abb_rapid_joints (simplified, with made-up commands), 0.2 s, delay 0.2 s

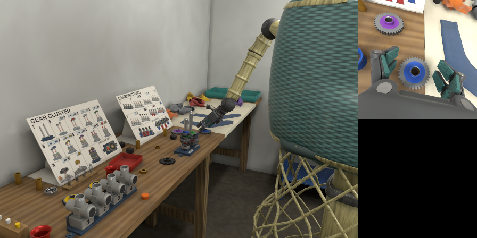R joints 105 34 18 102 -7 31 -38, 807 -323 41, 68 11 -72, 15 -99 0, 92. Torso joints 832. Base. Camera -321 1055 601, 67 -69 -28, -71 -70 2
MoveAbsJ [105.1,34.1,17.9,101.8,-7.3,31.4,-38.2], v10, fine, tool0;
g_MoveTo 91.5;
Set_torso [831.6];
Set_base [0.0,0.0,0.0];

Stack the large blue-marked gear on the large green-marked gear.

MoveAbsJ [103.5,34.7,18.8,100.7,-9.5,31.0,-37.9], v40, fine, tool0;
g_MoveTo 51.5;
Set_base [-0.1,0.0,0.0];
